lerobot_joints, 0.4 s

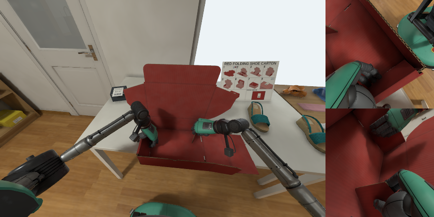R joints 18 37 -26 106 61 -61 -62, 478 -132 844, 37 -1 -93, 15 99 5, 0, tips 16 45 123, 19 58 126, 4 52 126, -13 47 121, -28 48 108. L joints 35 35 -46 106 50 -97 -40, 395 150 838, -1 51 -86, -2 86 51, 55, tips 15 -18 124, 21 -88 125, 4 -89 125, -12 -84 122, -28 -81 109. Torso joints 296. Base. Head 7 39. Camera 114 10 1357, 72 10 -69, 12 -99 -1
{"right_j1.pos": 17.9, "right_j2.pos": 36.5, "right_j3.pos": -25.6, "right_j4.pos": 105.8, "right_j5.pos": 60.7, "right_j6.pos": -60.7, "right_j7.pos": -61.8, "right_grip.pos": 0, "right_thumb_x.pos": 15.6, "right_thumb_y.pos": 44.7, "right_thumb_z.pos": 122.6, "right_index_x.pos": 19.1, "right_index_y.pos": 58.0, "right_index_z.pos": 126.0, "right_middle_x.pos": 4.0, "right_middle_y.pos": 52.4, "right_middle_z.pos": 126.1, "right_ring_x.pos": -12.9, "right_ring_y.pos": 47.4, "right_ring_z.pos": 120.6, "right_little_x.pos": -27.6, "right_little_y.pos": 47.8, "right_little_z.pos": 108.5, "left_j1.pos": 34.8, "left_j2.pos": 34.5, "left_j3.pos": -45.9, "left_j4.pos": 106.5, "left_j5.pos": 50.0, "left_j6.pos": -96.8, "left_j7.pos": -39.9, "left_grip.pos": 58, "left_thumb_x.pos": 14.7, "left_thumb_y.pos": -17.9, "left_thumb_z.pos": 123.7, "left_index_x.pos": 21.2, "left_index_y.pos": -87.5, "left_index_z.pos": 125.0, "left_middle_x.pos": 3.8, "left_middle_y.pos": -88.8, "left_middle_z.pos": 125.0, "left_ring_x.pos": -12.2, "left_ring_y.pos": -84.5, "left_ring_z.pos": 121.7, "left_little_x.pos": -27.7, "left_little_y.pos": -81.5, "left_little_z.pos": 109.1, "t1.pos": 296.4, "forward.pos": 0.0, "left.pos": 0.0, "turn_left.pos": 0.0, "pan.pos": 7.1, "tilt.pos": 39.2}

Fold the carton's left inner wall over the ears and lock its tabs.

{"right_j1.pos": 18.1, "right_j2.pos": 36.1, "right_j3.pos": -26.2, "right_j4.pos": 104.5, "right_j5.pos": 60.3, "right_j6.pos": -60.6, "right_j7.pos": -62.3, "right_grip.pos": 0, "right_thumb_x.pos": 19.9, "right_thumb_y.pos": 73.2, "right_thumb_z.pos": 106.8, "right_index_x.pos": 19.6, "right_index_y.pos": 36.8, "right_index_z.pos": 117.1, "right_middle_x.pos": 5.0, "right_middle_y.pos": 40.2, "right_middle_z.pos": 119.9, "right_ring_x.pos": -12.1, "right_ring_y.pos": 44.4, "right_ring_z.pos": 119.1, "right_little_x.pos": -27.5, "right_little_y.pos": 47.7, "right_little_z.pos": 108.4, "left_j1.pos": 35.2, "left_j2.pos": 34.8, "left_j3.pos": -46.7, "left_j4.pos": 105.7, "left_j5.pos": 48.7, "left_j6.pos": -97.8, "left_j7.pos": -39.7, "left_grip.pos": 42, "left_thumb_x.pos": 14.7, "left_thumb_y.pos": -20.6, "left_thumb_z.pos": 123.8, "left_index_x.pos": 21.2, "left_index_y.pos": -80.6, "left_index_z.pos": 125.1, "left_middle_x.pos": 3.9, "left_middle_y.pos": -82.8, "left_middle_z.pos": 124.9, "left_ring_x.pos": -12.2, "left_ring_y.pos": -81.3, "left_ring_z.pos": 121.7, "left_little_x.pos": -27.7, "left_little_y.pos": -81.9, "left_little_z.pos": 109.0, "t1.pos": 295.8, "forward.pos": 0.1, "left.pos": -0.1, "turn_left.pos": 0.0, "pan.pos": 7.1, "tilt.pos": 39.2}
